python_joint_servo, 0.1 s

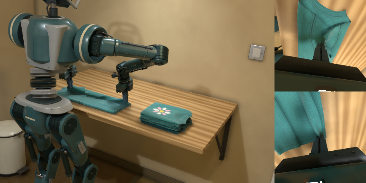R joints 80 52 -116 119 -127 63 -9, 389 -211 838, 22 -2 -98, 98 -1 22, 4. L joints 78 40 -115 134 -134 78 14, 304 134 865, 23 1 -97, 97 0 23, 2. Torso joints 444. Base. Camera -1128 -1087 1544, 83 44 -35, 49 -87 7
right.servo_j([1.403, 0.902, -2.018, 2.081, -2.220, 1.100, -0.157])
right.gripper.move(0.004)
left.servo_j([1.361, 0.705, -2.005, 2.344, -2.330, 1.355, 0.237])
left.gripper.move(0.002)
torso.move(0.444)
base.move(0.000, 0.000, 0.000)

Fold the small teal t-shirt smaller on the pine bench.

right.servo_j([1.389, 0.916, -2.022, 2.103, -2.285, 1.094, -0.122])
right.gripper.move(0.005)
left.servo_j([1.335, 0.698, -2.025, 2.354, -2.404, 1.372, 0.273])
left.gripper.move(0.005)
